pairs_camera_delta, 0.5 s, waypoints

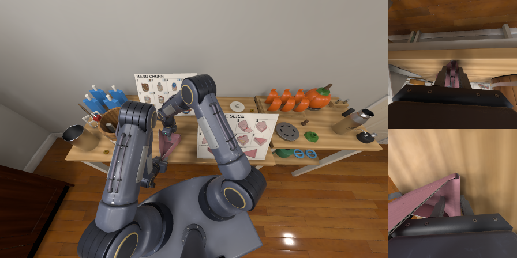R -151 48 856, -2 61 79, 24 -77 59, 36. L -186 179 788, 15 -18 97, -98 -18 12, 27. Base. Camera 781, 0 -56 -83

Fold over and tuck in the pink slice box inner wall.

R: position x=+2 y=-2 z=+13 rotation rx=+14.2 ry=+3.1 rz=-1.9 grip=-2 | L: position x=+0 y=+0 z=+0 rotation rx=+0.0 ry=+0.0 rz=+0.0 grip=-4 | base forward=+0 left=+0 turn_left=+0.0
